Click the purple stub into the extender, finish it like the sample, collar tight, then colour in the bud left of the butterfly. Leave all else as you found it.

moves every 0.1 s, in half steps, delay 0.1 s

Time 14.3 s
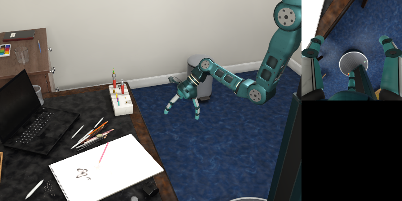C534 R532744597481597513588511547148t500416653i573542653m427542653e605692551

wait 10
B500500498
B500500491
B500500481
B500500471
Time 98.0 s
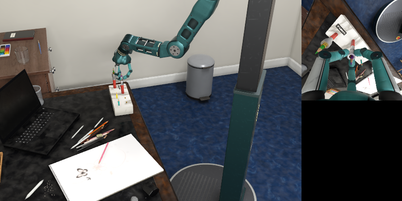C534 R456748678494600497553501415015t500483650i513508650m486508649e528684638

R500500502i477491486m523491486
R500504500i477491486m523491486
R500504500i477491486m523491486
R500506500i477491486m523491486
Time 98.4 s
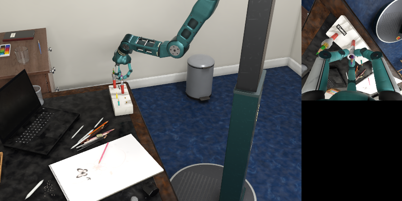C534 R456748679494600497553501415015t500483650i513508650m486508649e528684638

R500506498i477491486m523491486
R502504498i477491486m523491486
R504502499i477491486m523491486
R504502501i477491486m523491486
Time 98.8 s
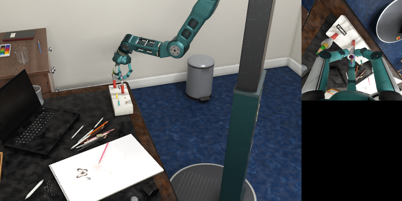C534 R456748679494600497553501415015t500483650i513508650m486508649e528684638

R504500501i477491486m523491486
Ri477491486m523491486
Ri477491486m523491486
R500502500i477491486m523491486
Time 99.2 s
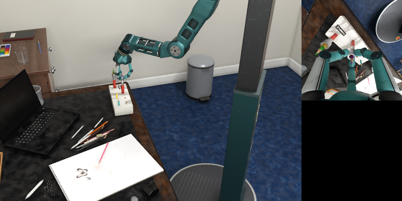C534 R456748679494600497553501415015t500483650i513508650m486508649e529685638

R500504500i477491486m523491486
Ri477491486m523491486
R500506500i477491486m523491486
R500504500i477491486m523491486
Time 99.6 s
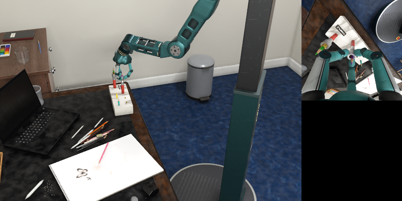C534 R456748679494600497553501415015t500483650i513508650m486508649e529685638

R502502498i477491486m523491486
R505502497i477491486m523491486
R502500498i477491486m523491486
R502498498i477491486m523491486
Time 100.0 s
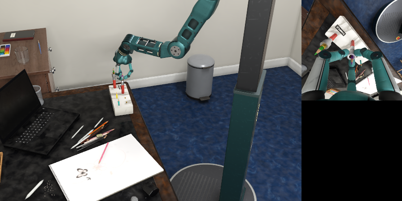C534 R457748679494600497553501415015t500483650i513508650m486508649e529685638

R500500498i477491486m523491486
R500502498i477491486m523491486
R500504500i477491486m523491486
R500504500i477491486m523491486
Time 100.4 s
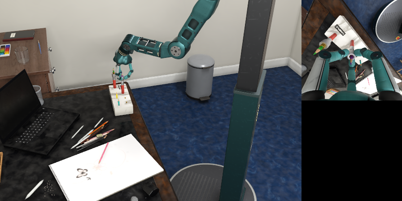C534 R457748678494600497553501415015t500483650i513508650m486508649e530685637

R500506500i477491486m523491486
Ri477491486m523491486
R502508498i477491486m523491486
Ri477491486m523491486
R502506498i477491486m523491486
Ri477491486m523491486
R502506500i477491486m523491486
Ri477491486m523491486
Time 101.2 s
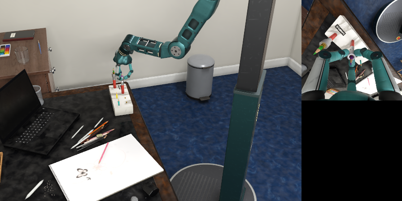C534 R457748678493600497553501415015t500483650i513508650m486508649e529685637

Ri477491486m523491486
Ri477491486m523491486
R502502498i477491486m523491486
R503500496i477491486m523491486
R500502498i477491486m523491486
R500504500i477491486m523491486
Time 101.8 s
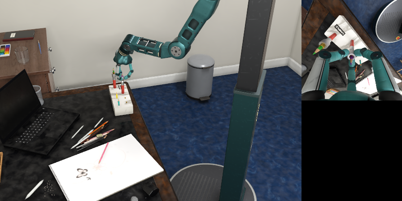C534 R457748678494600497553501415015t500483650i513508650m486508649e530685637

R502506500i477491486m523491486
Ri477491486m523491486
Ri477491486m523491486
R500504498i477491486m523491486
Ri477491486m523491486
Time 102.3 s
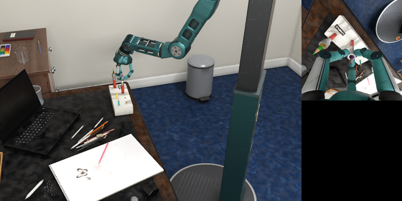C534 R457748678493600497553501415015t500483650i513508650m486508649e530685637

R500504498i477491486m523491486
Ri477491486m523491486
Ri477491486m523491486
Ri477491486m523491486
Ri477491486m523491486
R499502496i477491486m523491486
